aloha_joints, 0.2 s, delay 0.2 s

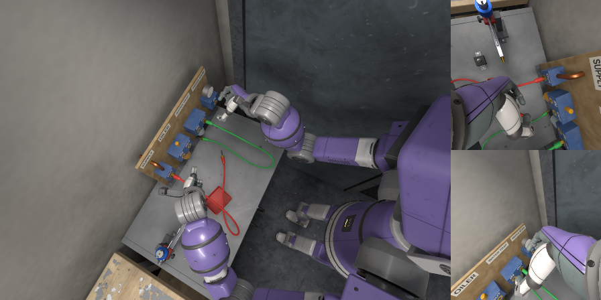R joints 53 -2 -11 113 -16 -112 83, 545 -138 339, 61 39 -68, 43 -89 -13, 39, tips 15 10 118, 15 84 120, 6 43 74, -10 40 66. L joints 62 31 -41 95 61 -87 149, 549 73 225, 40 -82 -42, -6 -48 87, 12, tips 18 -28 106, 17 -66 108, 7 -44 74, -10 -40 66. Torso joints 541. Base. Camera 301 160 971, 23 -26 -94, -88 -46 -9
[1.087, 0.546, -0.722, 1.658, 1.062, -1.523, 2.609, 0.13, 0.018, -0.028, 0.106, 0.017, -0.066, 0.108, 0.007, -0.044, 0.074, -0.010, -0.040, 0.066, 0.929, -0.033, -0.199, 1.976, -0.286, -1.951, 1.448, 0.40, 0.015, 0.010, 0.118, 0.015, 0.084, 0.120, 0.006, 0.043, 0.074, -0.010, 0.040, 0.066, 0.541, 0.000, 0.000, 0.000]

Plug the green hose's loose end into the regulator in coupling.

[1.090, 0.545, -0.722, 1.659, 1.061, -1.525, 2.610, 0.12, 0.018, -0.027, 0.107, 0.018, -0.066, 0.107, 0.007, -0.044, 0.075, -0.010, -0.040, 0.066, 0.719, -0.001, -0.418, 1.895, -0.410, -1.818, 1.697, 0.17, 0.017, 0.024, 0.107, 0.017, 0.068, 0.108, 0.006, 0.043, 0.074, -0.010, 0.040, 0.067, 0.540, 0.000, 0.000, 0.000]
